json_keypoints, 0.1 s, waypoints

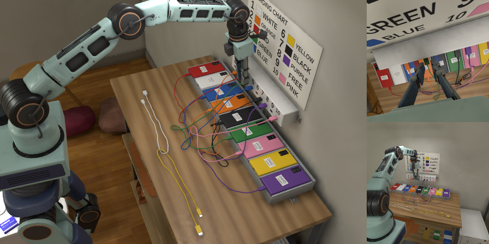R 748 134 201, 19 2 -98, 9 -100 0, 22. Base. Camera 240 -873 1087, 19 68 -71, 96 -28 -1
{"arm": {"points": [724.6, 132.2, 318.7, 745.9, 155.0, 200.9, 749.8, 113.0, 201.1]}, "base": [0.0, 0.0, 0.000]}

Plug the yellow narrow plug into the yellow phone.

{"arm": {"points": [659.8, 40.3, 329.6, 682.9, 56.0, 211.3, 674.2, 17.7, 211.0]}, "base": [-0.1, -0.4, 0.000]}
